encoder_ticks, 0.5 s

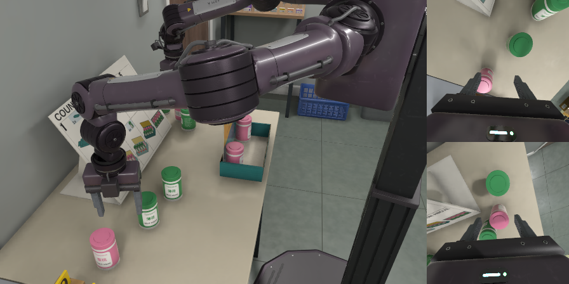R joints 90 -7 -139 27 -61 42 -40, 660 -101 123, 1 0 -100, -6 -100 0, 73. L joints 105 74 -125 89 -69 5 -134, 442 475 125, 0 -1 -100, -85 -53 1, 74. Torso joints 844. Base. Camera -20 898 712, 39 -73 -57, -89 -46 0
3067,1965,462,2355,1353,2524,1589,73,3241,2888,628,3056,1260,2105,524,74,844,0,0,2048

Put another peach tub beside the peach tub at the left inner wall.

3068,1967,465,2357,1353,2522,1588,73,3226,2854,619,2932,1272,2151,374,74,844,0,0,2048
